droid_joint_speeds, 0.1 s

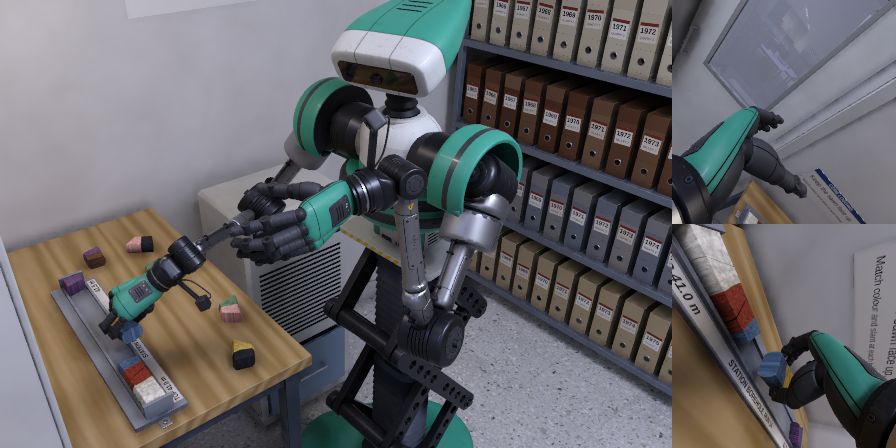R joints 25 28 -29 99 -8 -72 12, 568 -268 82, 17 -54 -82, 98 18 9, 41, tips 15 18 124, 24 74 125, 6 73 125, -10 42 56, -22 42 51. L joints 40 12 5 136 26 -90 93, 492 173 520, 62 -78 -12, -78 -63 8, 96, tips 15 12 123, 21 -106 124, 4 -106 125, -13 -107 122, -28 -104 102. Torso joints 324. Base. Camera 878 802 924, -56 -66 -51, -76 65 -1

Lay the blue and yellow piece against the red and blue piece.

[0.34, -0.48, -0.13, -0.57, -0.55, -0.38, 0.42, 0.73, 0.000, 0.000, 0.000, 0.000, 0.000, 0.000, 0.000, 0.000, 0.000, 0.000, 0.000, 0.000, 0.000, 0.000, 0.000, 0.00, 0.00, 0.00, 0.00, 0.00, 0.00, 0.00, 0.00, 0.000, 0.000, 0.000, 0.000, 0.000, 0.000, 0.000, 0.000, 0.000, 0.000, 0.000, 0.000, 0.000, 0.000, 0.000, 0.000, 0.000, 0.000, 0.00]
